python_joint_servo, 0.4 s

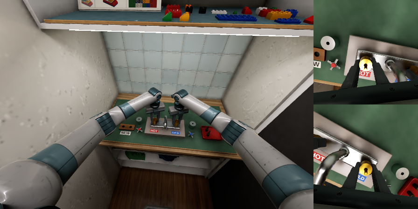R joints 57 12 -66 63 54 -88 25, 697 -85 93, 0 0 -100, 33 -94 0, 35. L joints 55 10 -62 61 50 -90 62, 699 75 92, 0 0 -100, 33 -94 0, 35. Torso joints 932. Base. Camera 139 7 820, 71 7 -70, 9 -100 0
right.servo_j([0.990, 0.215, -1.151, 1.101, 0.942, -1.530, 0.438])
right.gripper.move(0.035)
left.servo_j([0.967, 0.171, -1.083, 1.065, 0.878, -1.564, 1.085])
left.gripper.move(0.035)
torso.move(0.932)
base.move(0.000, 0.000, 0.000)

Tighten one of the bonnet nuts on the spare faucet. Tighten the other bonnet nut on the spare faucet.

right.servo_j([0.911, 0.164, -0.958, 1.089, 0.777, -1.618, 1.496])
right.gripper.move(0.021)
left.servo_j([1.044, 0.201, -1.261, 1.061, 1.025, -1.476, 0.002])
left.gripper.move(0.021)
base.move(0.000, 0.000, -0.001)
